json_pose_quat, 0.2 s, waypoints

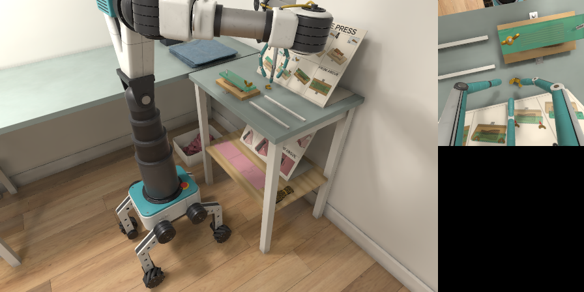R 535 -139 865, -2 8 -100, 70 72 4, 50, tips 0 -32 199, 27 16 200, -27 16 199. Base. Camera -245 -922 1382, 41 65 -63, 82 -57 -5
{"arm": {"position": [0.535, -0.139, 0.865], "rotation": [0.024, -0.376, -0.926, -0.032], "gripper": 0.050, "thumb": [0.000, -0.032, 0.199], "index": [0.027, 0.016, 0.200], "middle": [-0.027, 0.016, 0.199]}, "base": [0.000, 0.000, 0.000]}

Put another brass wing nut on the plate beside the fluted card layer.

{"arm": {"position": [0.555, -0.133, 0.858], "rotation": [-0.031, -0.109, -0.993, 0.012], "middle": [-0.027, 0.015, 0.200]}}
